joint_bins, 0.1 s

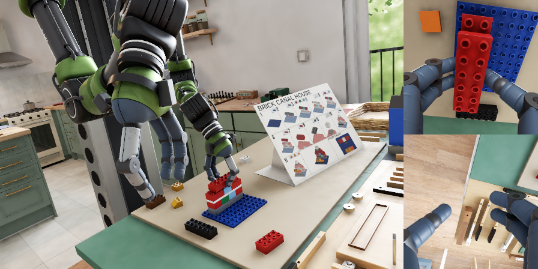R joints 4 22 95 -37 -97 -124, 601 -320 316, 0 0 -100, -33 94 0, 45, tips 0 -32 145, 12 30 146, -12 31 146. L joints -37 -17 103 -26 -57 -135, 355 61 99, -4 1 -100, 100 -2 -4, 25, tips 0 20 144, 12 -22 146, -12 -22 146. Torso joints 813. Base. Camera 921 -531 467, -70 67 -25, 71 68 -17

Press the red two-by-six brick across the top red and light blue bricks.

128 128 128 128 128 128 92 128 128 128 128 128 128 128 128 128 128 128 126 128 129 129 21 128 128 128 128 128 128 128 128 128 128 128 128 128
